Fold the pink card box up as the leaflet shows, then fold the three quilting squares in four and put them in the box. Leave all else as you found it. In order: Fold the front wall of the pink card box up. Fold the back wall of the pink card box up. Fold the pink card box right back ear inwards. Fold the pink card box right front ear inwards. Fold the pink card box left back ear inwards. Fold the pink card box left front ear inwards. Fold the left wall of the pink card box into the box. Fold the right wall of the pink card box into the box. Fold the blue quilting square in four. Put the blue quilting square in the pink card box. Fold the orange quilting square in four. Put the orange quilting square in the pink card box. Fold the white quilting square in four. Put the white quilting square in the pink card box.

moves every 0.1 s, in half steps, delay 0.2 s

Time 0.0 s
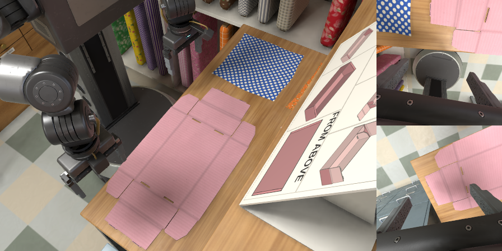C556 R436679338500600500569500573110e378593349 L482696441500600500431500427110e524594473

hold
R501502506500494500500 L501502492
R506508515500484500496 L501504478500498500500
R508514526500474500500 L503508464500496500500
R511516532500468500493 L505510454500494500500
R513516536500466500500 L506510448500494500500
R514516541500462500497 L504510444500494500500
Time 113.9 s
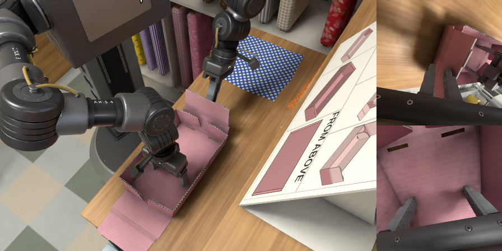C556 R469721357500600500418500557089e422618339 L499697401472587459457450424025e563610463

L491502478496510497512e487496480
L491506480496508497500e489504480
L489506478498506498504e493508481
L491508480e491508480
L491508480500502500503e491506480
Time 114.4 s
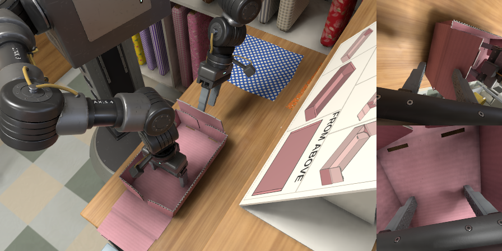C556 R469721357500600500418500557089e422618339 L496698396471586459451450429054e560609458

L492510483500500500500
L492512483
L492512483
L492514485
L492518485
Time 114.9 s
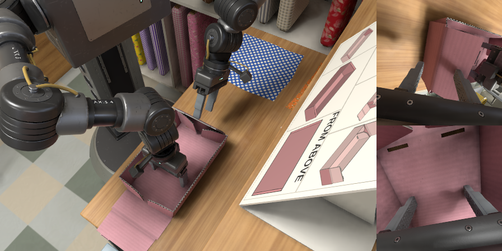C556 R469721357500600500418500557089e422618339 L494700393471586459451450429057e558611454

L492522485
L492524483
L492526485
L494526487
L496522489
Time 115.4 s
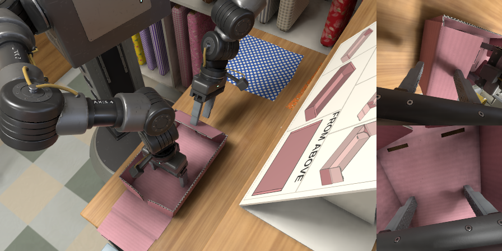C556 R469721357500600500418500557089e422618339 L491703390471586458451449429057e557614450

L499514494
L501508496
hold
hold
hold
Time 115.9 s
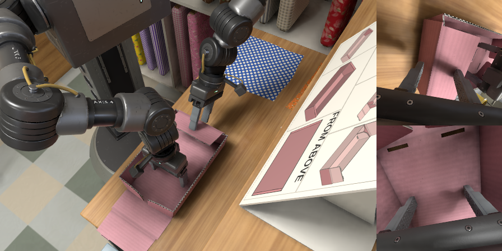C556 R469721357500600500418500557089e422618339 L491706388471586458451450429057e556616448

L501510496504500499500
L501514496507500497497
L501520496509500495500
L501524496509500493500
L501526496511500492497
L503524496513500492495
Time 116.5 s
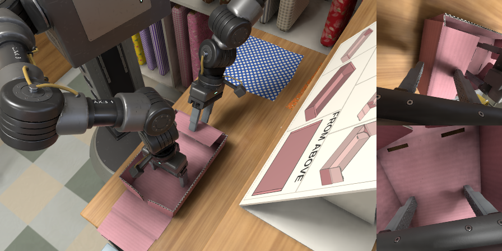C556 R469721357500600500418500557089e422618339 L490708388473588461450453427055e554616445

L503526496516500490500
L502530498518500491495
L502534498518500489500
L504538501520500487495
L504540501522500485500
